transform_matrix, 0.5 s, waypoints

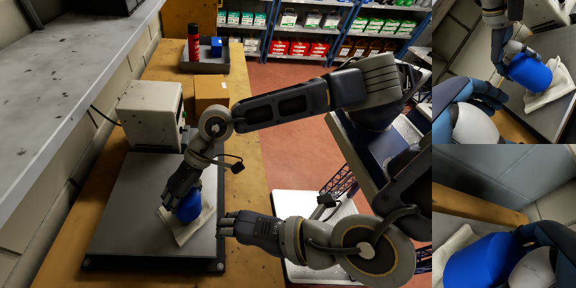R 850 223 153, 0 0 -100, 70 71 0, 68, tips 12 -1 104, 17 79 105, 3 80 106, -11 73 102. L 725 320 213, 17 -6 -98, -92 34 -18, 60, tips 13 -3 105, 18 -76 105, 3 -75 105, -11 -76 102. Camera 794 441 618, -3 -66 -75, -100 -2 5
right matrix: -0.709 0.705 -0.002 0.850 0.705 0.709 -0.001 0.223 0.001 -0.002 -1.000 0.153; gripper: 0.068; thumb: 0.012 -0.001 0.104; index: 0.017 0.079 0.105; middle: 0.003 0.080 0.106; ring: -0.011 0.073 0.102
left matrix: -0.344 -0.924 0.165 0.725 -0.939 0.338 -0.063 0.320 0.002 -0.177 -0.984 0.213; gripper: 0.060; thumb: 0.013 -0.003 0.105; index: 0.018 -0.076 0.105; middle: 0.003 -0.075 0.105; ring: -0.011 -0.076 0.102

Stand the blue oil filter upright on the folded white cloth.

right matrix: -0.709 0.705 -0.002 0.851 0.705 0.709 -0.001 0.223 0.001 -0.002 -1.000 0.141; gripper: 0.053; thumb: 0.013 0.042 0.098; index: 0.017 0.055 0.106; middle: 0.003 0.054 0.101; ring: -0.010 0.068 0.102
